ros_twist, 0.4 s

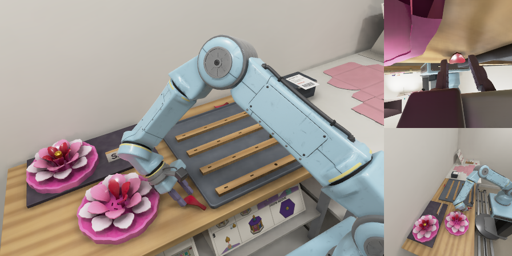R 434 235 22, -50 -36 -78, 63 -77 -5, 36. Base. Camera -27 386 615, 74 -32 -59, -45 -89 -8

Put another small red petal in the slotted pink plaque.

twist: {linear: {x: -0.003, y: -0.005, z: -0.008}, angular: {x: 0.00, y: 0.00, z: 0.00}}
gripper: {position: 0.036}
cmd_vel: {linear: {x: 0.000, y: 0.000}, angular: {z: 0.000}}
